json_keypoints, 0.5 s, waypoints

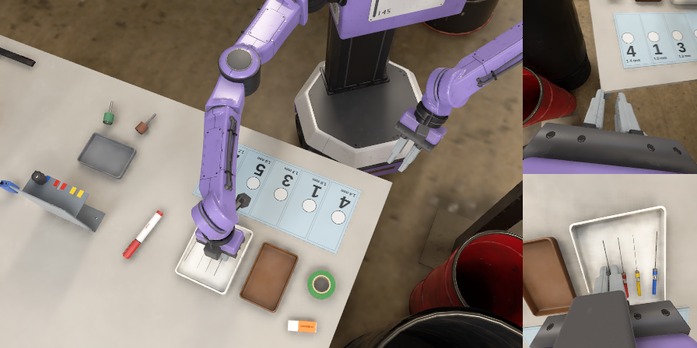R 618 -577 17, 11 -8 -99, -59 -81 0, 6. L 509 -134 60, 35 -48 -80, -81 -59 0, 22. Camera 914 -465 1152, -38 1 -92, 21 98 -7
{"right": {"points": [604.7, -567.2, 135.5, 626.1, -566.7, 16.7, 610.8, -587.6, 16.7]}, "left": {"points": [466.4, -75.8, 156.5, 492.0, -146.1, 60.4, 525.5, -121.7, 60.4]}}

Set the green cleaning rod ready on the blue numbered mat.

{"right": {"points": [601.5, -566.6, 151.6, 626.7, -559.8, 32.7, 602.5, -592.7, 32.7]}, "left": {"points": [467.1, -76.7, 156.5, 492.7, -146.8, 60.3, 526.2, -122.3, 60.3]}}
